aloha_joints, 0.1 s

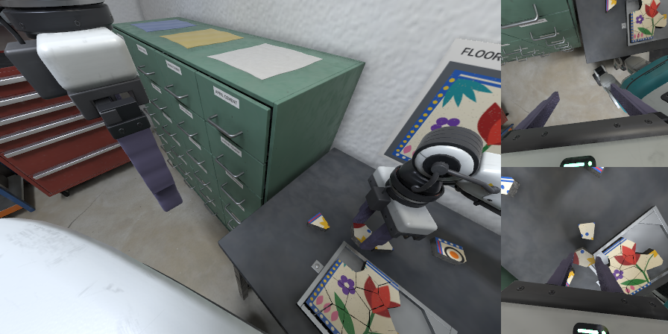R joints 76 36 -77 108 -101 97 142, 432 -136 71, 2 0 -100, -95 -30 -2, 53. L joints -4 125 45 131 141 -91 31, 250 240 307, 0 0 -100, -44 -90 0, 128. Torso joints 330. Base. Camera 143 33 500, 63 29 -72, 41 -91 0
[-0.073, 2.190, 0.784, 2.279, 2.467, -1.592, 0.542, 1.00, 1.324, 0.632, -1.350, 1.878, -1.755, 1.694, 2.475, 0.41, 0.330, 0.000, 0.000, 0.000]

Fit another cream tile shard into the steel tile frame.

[-0.072, 2.192, 0.785, 2.278, 2.468, -1.593, 0.542, 1.00, 1.309, 0.804, -1.357, 2.106, -1.713, 1.682, 2.452, 0.34, 0.330, 0.000, 0.000, 0.000]
